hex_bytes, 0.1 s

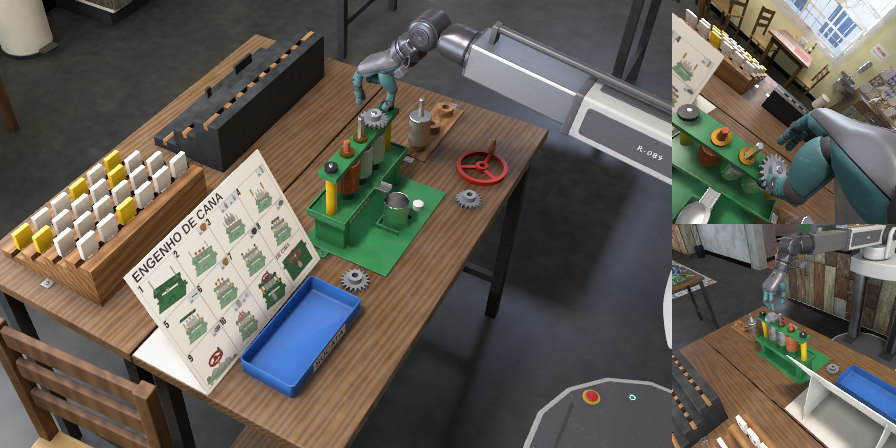R 77 1014 1401, 0 100 0, -86 0 51, 44, tips 15 18 122, 24 77 123, 7 77 123, -8 31 78, -18 33 70. Base. Camera 1324, 0 70 71, 100 0 0

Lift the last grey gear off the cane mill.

78E83284A800800800853800800800800800800800800800800800800800800800800800800
